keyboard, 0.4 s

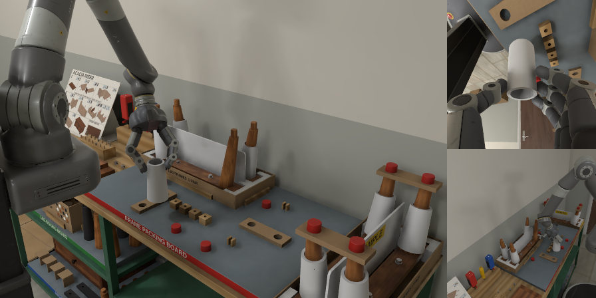R -203 533 1150, 17 87 -46, 95 -2 31, 49, tips 0 -37 175, 30 32 178, 0 36 178, -30 32 177. Base. Camera 1515, 0 39 92, 100 0 0

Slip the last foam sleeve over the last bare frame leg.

> d31 r80 w11 i1 q13 l1 x16 thumb 0 -1 1 middle 0 0 1
